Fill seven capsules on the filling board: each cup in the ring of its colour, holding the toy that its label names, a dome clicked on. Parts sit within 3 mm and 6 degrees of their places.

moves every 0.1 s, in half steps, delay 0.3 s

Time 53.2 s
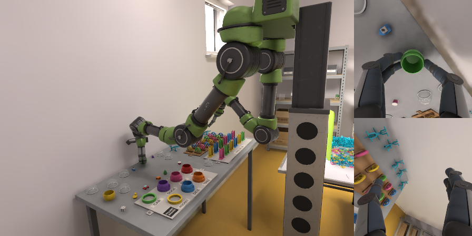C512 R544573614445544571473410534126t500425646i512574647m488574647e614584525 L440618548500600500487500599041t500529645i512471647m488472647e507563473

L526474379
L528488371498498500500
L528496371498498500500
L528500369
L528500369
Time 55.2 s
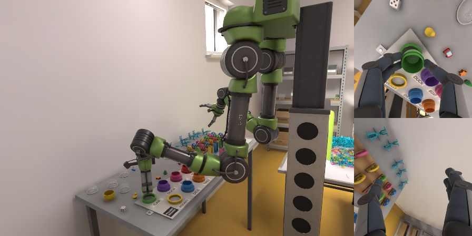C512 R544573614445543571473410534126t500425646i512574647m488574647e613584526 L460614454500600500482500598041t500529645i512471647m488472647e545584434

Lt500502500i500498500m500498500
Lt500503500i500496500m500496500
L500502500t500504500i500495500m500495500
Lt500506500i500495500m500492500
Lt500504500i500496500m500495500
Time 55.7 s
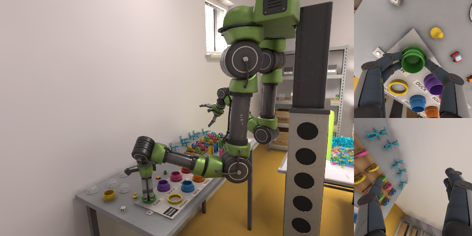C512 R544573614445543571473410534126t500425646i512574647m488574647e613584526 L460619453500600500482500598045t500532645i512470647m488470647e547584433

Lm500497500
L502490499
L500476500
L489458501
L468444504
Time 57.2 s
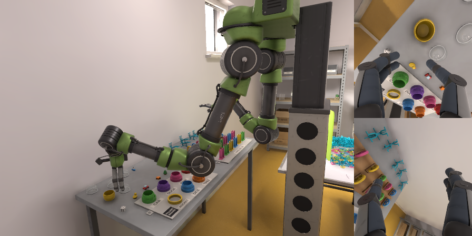C512 R544573614445543571473410534126t500425646i512574647m488574647e613584526 L428609459501600500485500599056t500537645i512464647m488464647e516577436

L478524505
L492516500
L500510500500500500500
hold
hold
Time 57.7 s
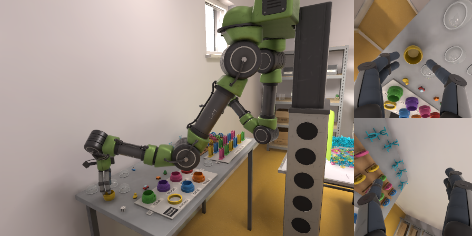C512 R544573614445543571473410534126t500425646i512574647m488574647e614584526 L415613461500600500486500599056t500537645i512464647m488464647e503571437

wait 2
L502498499
L502500499
L504514501
L508528502
L508538502
L506536501t500496500i500504500m500504500
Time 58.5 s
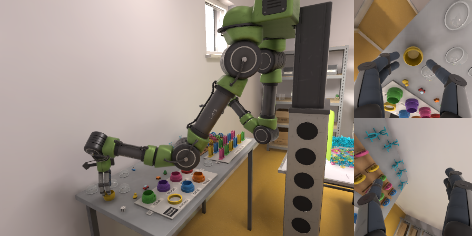C512 R544573614445543571473410534126t500425646i512574647m488574647e614584526 L415614461500600500486500599056t500537645i512464647m488464647e503570437

L502524500t500495500i500505500m500505500
L502512500i500505500m500505500
Lt500495500i500505500m500505500
Lt500495500i500505500m500505500
Lt500498500i500501500m500506500
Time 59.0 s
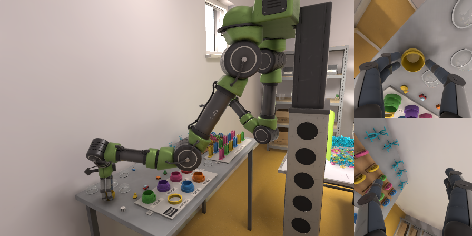C512 R544573614445543571473410534126t500425646i512574647m488574647e614584526 L416621462500600500486500599049t500534645i512467647m488467647e504571437

Lm500501500
Lt500496499i500504499m500503499
Lt500492498i500507498m500505498
L502490500t500489497i500509498m500508498
L502472499
L513448497
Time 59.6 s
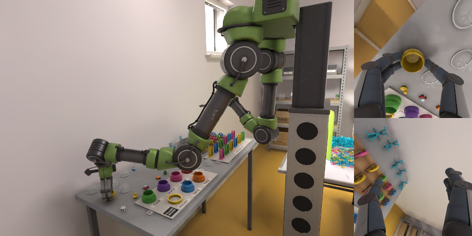C512 R544573614445543571473410534126t500425646i512574647m488574647e614584526 L416622462500600500486500599043t500531645i512470647m488471647e504571437

L528424495
L556418491
L586430486
L612454480
L627476478
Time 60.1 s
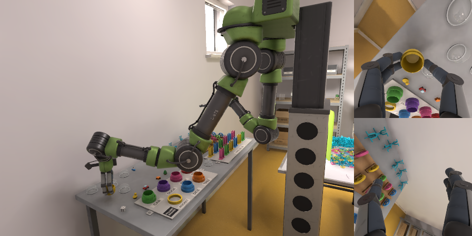C512 R544573614445543571473410534126t500425646i512574647m488574647e614584526 L418613461500600500486500599041t500529645i512471646m488471646e505572437

L631490477
L633498477
L633500477
L633500477
L633500477
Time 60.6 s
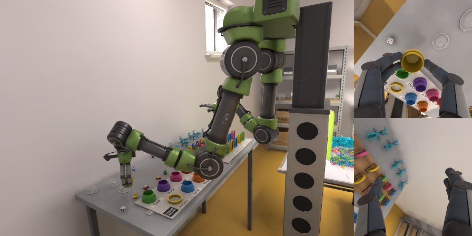C512 R544573614445543571473410534126t500425646i512574647m488574647e614584526 L442605457499600500486500599041t500529645i512471646m488471646e523580435

L631502477
L629510478
L625522479
L603540482
L573558487
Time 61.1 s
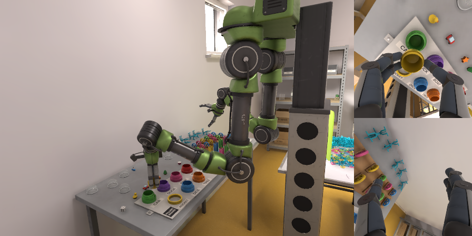C512 R544573614445543571473410534126t500425646i512574647m488574647e613584526 L470605452499600500486500599041t500529645i512471646m488471646e549584433

L539566491
L517560496
L507544498t500496499i500504499m500504499
L502524499t500499500i500501500m500501500
Lt500502500i500498500m500498500
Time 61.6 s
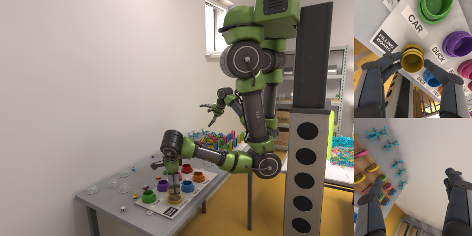C512 R544573614445543571473410534126t500425646i512574647m488574647e613584526 L488617450500600500486500599041t500529645i512471646m488471646e574581434

Lt500503500i500497500m500497500
Lt500504500i500496500m500496500
Lt500505500i500495500m500494500
hold
hold
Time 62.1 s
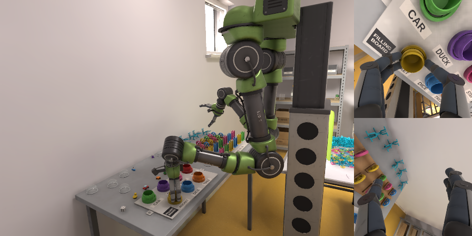C512 R544573614445543571473410534126t500425646i512574647m488574647e613584526 L488620449500600500486500599047t500533645i512468646m488469646e575581434

Lt500502501
Lt500506503i500494502m500494502
Lt500518504i500482503m500482503
Lt500529502i500474502m500472502
Lt500529499i500468498m500472499
Lt500523497i500476497m500477497
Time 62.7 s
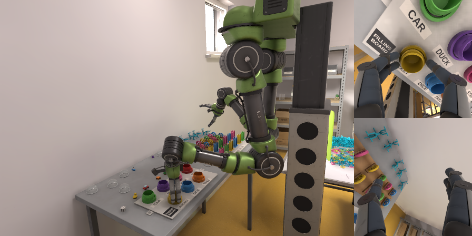C512 R544573614445543571473410534126t500425646i512574647m488574647e613584526 L488620449500600500486500599058t500538646i512463647m488463647e575581434

hold
Lt500506498
hold
Lt500496500i500504500m500504500
L500492498t500488500i500512500m500511500
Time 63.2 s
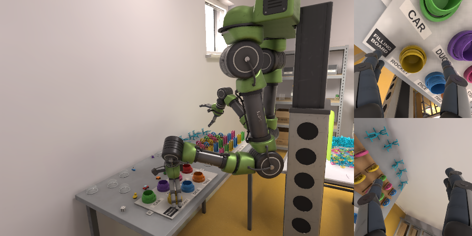C512 R544573614445543571473410534126t500425646i512574647m488574647e613584526 L488620449500600500486500599126t500574646i512427647m488429647e575581434

L500482498i500512500m500511500
L500474498t500490499i500511499m500510499
L500472500t500490499i500511499m500510499
L498472500t500489500i500511500m500511500
L492472498t500488500i500512500m500512500
L486472497t500488499i500513497m500512498
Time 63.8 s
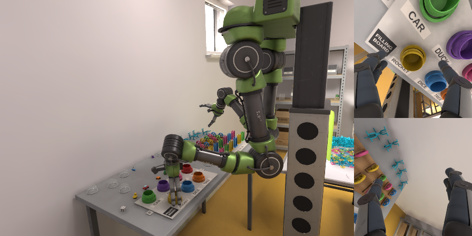C512 R544573614445543571473410534126t500425646i512574647m488574647e613584526 L488617449500600500486500599107t500563646i512439647m488439647e574581434

L479474495t500488496i500512494m500512495
L467478492t500488490i500513488m500512489
L453482488t500487485i500512487m500513486
L446486486t500488488i500511490m500511489
L439490487t500489493i500510495m500511494
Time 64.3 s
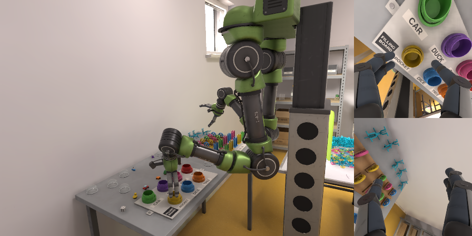C512 R544573614445543571473410534126t500425646i512574647m488574647e613584526 L486612449500600500486500599072t500546644i512458644m488456645e570582434

L437494487t500490497i500510498m500510498
L435496486t500494499i500506499m500506499
L435496486t500494499i500505499m500506499
L434498486t500498499i500501499m500502499
L434498486t500496498i500503499m500503499
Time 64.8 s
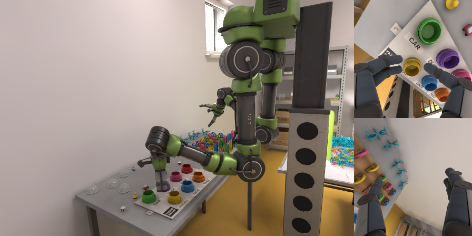C512 R544573614445544571473410534126t500425646i512574647m488574647e613584526 L474609447500600500486500599037t500528630i512474631m488474631e557584434

L434498486t500499500i500501500m500501500
L435498486t500497499i500502499m500502499
L435500486t500500501i500500501m500500501
L435500486t500498500i500502500m500502500
L435502486t500501501i500500501m500500501
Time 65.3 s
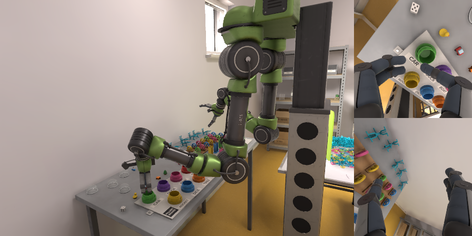C512 R544573614445543571473410534126t500425646i512574647m488574647e613584526 L460609444501600500486500599026t500522628i512479630m488479630e542584433

L439506487
L447510489
L453512488
L459514490
L469516492
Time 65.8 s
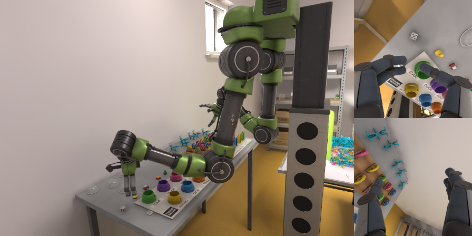C512 R544573614445543571473410534126t500425646i512574647m488574647e613584526 L446609441501600500486500599024t500521629i512480630m488480631e529581431

L481518495
L490520498
L494520499
L498516500
L500510500
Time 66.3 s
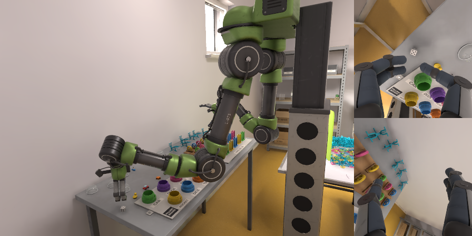C512 R544573614445543571473410534126t500425646i512574647m488574647e613584526 L437613439500600500486500599025t500522629i512480631m488480631e522579430

hold
hold
hold
hold
hold
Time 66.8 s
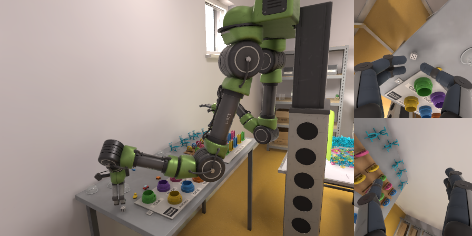C512 R544573614445543571473410534126t500425646i512574647m488574647e613584526 L436616439500600500486500599025t500522629i512480631m488480631e522579430

hold
L502498500
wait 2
L503512503
L505530505
L505550505
L503558503
L504554501
L502542500
hold
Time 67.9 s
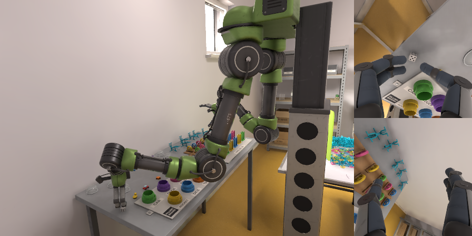C512 R544573614445543571473410534126t500425646i512574647m488574647e613584526 L436621440500600500486500599025t500522629i512480631m488480631e523580431

L502510500
L502502499
hold
hold
L502500499t500496501i500505500m500505500
